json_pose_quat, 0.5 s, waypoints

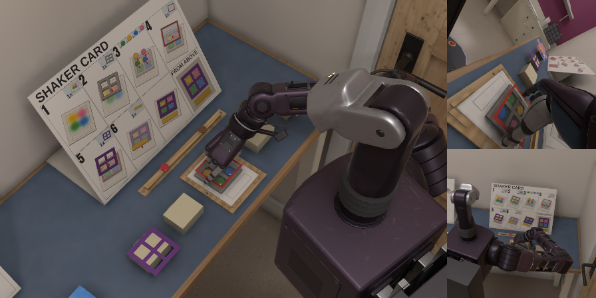R 442 -63 30, 27 8 -96, -26 96 1, 53, tips 12 -5 105, 13 84 105, 5 37 55, -8 36 49, -18 34 44. Base. Camera -141 367 1150, 45 -34 -82, -60 -80 0
{"arm": {"position": [0.442, -0.063, 0.030], "rotation": [0.142, -0.131, 0.981, 0.024], "gripper": 0.053, "thumb": [0.012, -0.005, 0.105], "index": [0.013, 0.084, 0.105], "middle": [0.005, 0.037, 0.055], "ring": [-0.008, 0.036, 0.049], "little": [-0.018, 0.034, 0.044]}, "base": [0.000, 0.000, 0.000]}

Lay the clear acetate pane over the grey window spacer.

{"arm": {"position": [0.442, -0.062, 0.021], "gripper": 0.039, "thumb": [0.012, 0.002, 0.106], "index": [0.013, 0.076, 0.107], "little": [-0.018, 0.034, 0.045]}}
